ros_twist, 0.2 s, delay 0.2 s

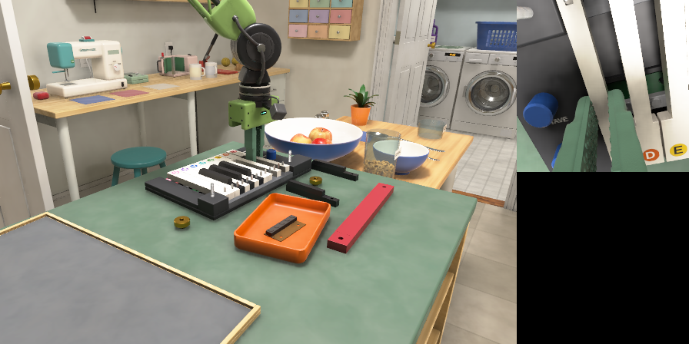R 848 237 861, 0 0 -100, -59 -81 0, 12. Camera 910 -559 1158, -6 93 -37, 100 7 1

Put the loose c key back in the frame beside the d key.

twist: {linear: {x: 0.000, y: 0.000, z: -0.004}, angular: {x: 0.00, y: 0.00, z: 0.00}}
gripper: {position: 0.027}
